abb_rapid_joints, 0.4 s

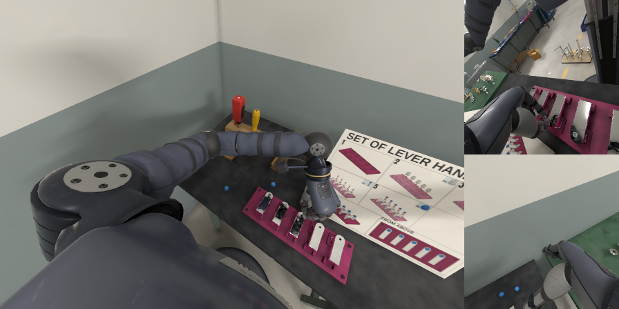R joints 52 62 -12 56 71 -71 36, 617 -614 1127, 38 57 -73, 70 -69 -17, 96, tips 15 -12 123, 21 106 124, 4 106 125, -13 107 122, -28 104 102. L joints 56 16 -66 100 89 -84 -53, 370 -59 967, 0 -1 -100, 62 78 -1, 0, tips 15 -36 125, 16 -56 126, 6 -44 72, -9 -40 64, -21 -39 58. Torso joints 754. Base. Head 35 52. Camera 112 43 1458, 50 35 -79, 57 -82 0
T_ROB_R: MoveAbsJ [52.0,62.3,-12.5,56.1,71.5,-71.0,36.5], vmax, fine, tool0;
T_ROB_R: g_MoveTo 96.0;
T_ROB_R: Set_thumb [15.0,-12.0,123.1];
T_ROB_R: Set_index [21.1,105.7,124.2];
T_ROB_R: Set_middle [4.0,106.4,125.3];
T_ROB_R: Set_ring [-12.5,106.7,121.6];
T_ROB_R: Set_little [-28.1,104.4,102.2];
T_ROB_L: MoveAbsJ [56.4,15.9,-66.4,100.4,89.3,-83.7,-52.8], vmax, fine, tool0;
T_ROB_L: g_MoveTo 0.0;
T_ROB_L: Set_thumb [15.1,-35.6,124.7];
T_ROB_L: Set_index [15.9,-56.4,126.0];
T_ROB_L: Set_middle [6.5,-43.8,71.8];
T_ROB_L: Set_ring [-9.5,-40.3,63.9];
T_ROB_L: Set_little [-20.8,-39.2,57.6];
Set_torso [754.0];
Set_base [0.0,0.0,0.0];
Set_head [35.0,52.1];

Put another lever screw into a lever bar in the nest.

T_ROB_R: Set_index [21.1,105.6,124.2];
T_ROB_R: Set_ring [-12.6,106.7,121.6];
T_ROB_L: MoveAbsJ [55.3,16.3,-65.5,99.3,91.2,-83.5,-54.6], vmax, fine, tool0;
T_ROB_L: g_MoveTo 0.1;
T_ROB_L: Set_thumb [14.8,-37.7,124.0];
T_ROB_L: Set_index [16.5,-53.4,126.0];
T_ROB_L: Set_middle [6.4,-43.8,71.7];
T_ROB_L: Set_ring [-9.5,-40.4,64.3];
T_ROB_L: Set_little [-20.6,-39.2,57.5];
